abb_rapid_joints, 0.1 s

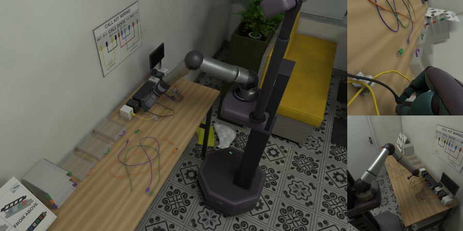R joints -33 64 -29 89 -66 -50 9, 626 224 874, 51 2 -86, 0 100 2, 0, tips 16 36 124, 16 57 126, 7 45 62, -10 43 56, -22 42 51. Torso joints 764. Base. Camera -123 1251 2112, 32 -62 -72, -88 -47 0
MoveAbsJ [-33.3,64.3,-29.4,89.2,-66.0,-49.9,9.1], vmax, fine, tool0;
g_MoveTo 0.2;
Set_thumb [16.5,35.6,124.3];
Set_index [16.5,56.5,126.5];
Set_middle [6.5,45.0,62.3];
Set_ring [-10.1,43.3,55.6];
Set_little [-21.9,41.9,50.5];
Set_torso [763.8];
Set_base [0.0,0.0,0.0];

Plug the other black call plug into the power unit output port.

MoveAbsJ [-32.8,65.7,-29.3,86.7,-61.8,-48.0,6.6], vmax, fine, tool0;
g_MoveTo 0.3;
Set_thumb [18.2,46.5,121.0];
Set_index [17.7,44.2,122.1];
Set_middle [6.5,45.0,62.2];
Set_ring [-10.2,42.9,55.7];
Set_little [-21.1,41.1,51.2];
Set_base [0.1,0.0,0.0];
